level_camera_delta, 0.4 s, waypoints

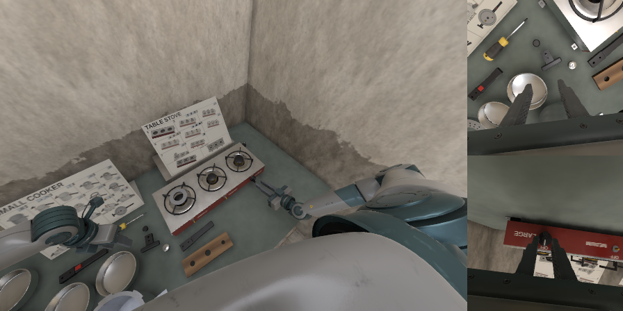R 150 786 416, -57 39 72, -78 0 -62, 26. L -417 650 99, 0 100 0, 100 0 10, 53. Base. Camera 852, 0 78 62, 100 0 0

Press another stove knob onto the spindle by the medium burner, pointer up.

R410381461500500500500 L500500500 B500500500
